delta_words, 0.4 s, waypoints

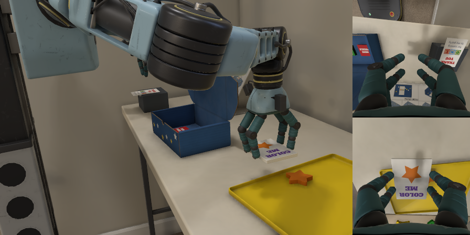R 179 297 685, 0 100 -1, 94 0 33, 69, tips 19 -42 131, 19 44 131, -19 43 131, -19 -43 131. L -120 203 1246, 0 100 0, -36 0 93, 25, tips 19 21 131, 19 -21 131, -19 -21 131, -19 21 131. Base. Camera 389, -3 30 95, 100 9 0

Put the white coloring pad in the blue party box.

R left 104 up 23 away 127 tipaway 2 ccw 1 tipright 1 close 15t500510500i500486500m500485499r500513500 L right 0 open 1t500500500i500500500m500500500r500500500 B500500500
